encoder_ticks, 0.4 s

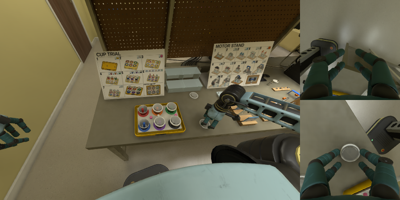R joints 97 112 -118 132 -107 76 73, 273 -411 40, 0 0 -100, -64 77 0, 44, tips 19 -30 131, 19 30 130, -19 30 131, -19 -30 131. L joints 75 86 -71 108 -90 94 32, 409 420 161, 0 0 -100, 98 17 0, 24, tips 19 20 131, 19 -20 131, -19 -20 131, -19 20 131. Torso joints 676. Base. Head -18 52. Camera 123 -23 569, 58 -19 -79, -31 -95 0
3156,3328,704,3553,835,2918,2874,44,19,-30,131,19,30,130,-19,30,131,-19,-30,131,2902,3028,1236,3282,1026,3115,2414,24,19,20,131,19,-20,131,-19,-20,131,-19,20,131,676,0,0,2048,1842,2640

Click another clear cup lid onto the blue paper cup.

3134,3310,671,3536,805,2865,2882,44,19,-31,131,19,30,130,-19,30,131,-19,-31,131,2902,3029,1236,3283,1026,3115,2414,24,19,20,131,19,-20,131,-19,-20,131,-19,20,131,676,0,0,2048,1842,2640
